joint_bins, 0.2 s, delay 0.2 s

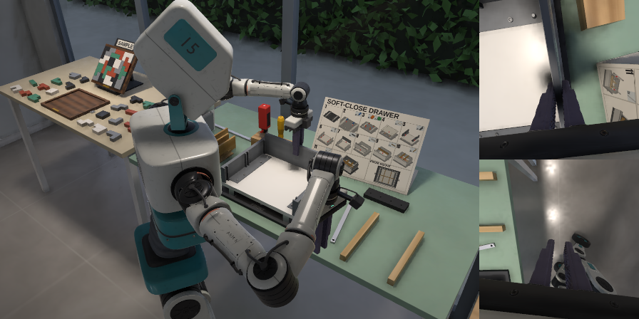R joints 107 82 -85 123 -75 107 113, 330 -360 214, 0 0 -100, -94 -35 0, 18. L joints 90 33 -88 74 90 -92 -19, 560 212 115, 0 0 -100, 86 50 0, 12. Torso joints 401. Base. Camera -115 -1039 1027, 27 79 -56, 94 -35 -4

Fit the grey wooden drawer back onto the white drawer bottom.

128 128 128 128 128 128 129 36 128 128 128 128 128 128 128 53 128 128 128 128
